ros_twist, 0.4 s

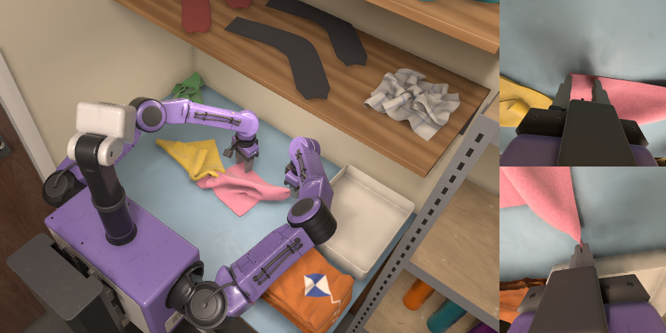R 598 -153 57, 0 0 -100, 100 -5 0, 2. L 612 74 21, 0 1 -100, -25 -97 -1, 40. Base. Camera -196 -507 1189, 53 37 -76, 61 -79 4

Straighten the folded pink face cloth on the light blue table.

right_twist: {linear: {x: 0.000, y: 0.000, z: 0.000}, angular: {x: 0.00, y: 0.00, z: 0.00}}
right_gripper: {position: 0.002}
left_twist: {linear: {x: 0.002, y: 0.000, z: -0.006}, angular: {x: 0.00, y: 0.00, z: 0.00}}
left_gripper: {position: 0.040}
cmd_vel: {linear: {x: 0.000, y: 0.000}, angular: {z: 0.000}}
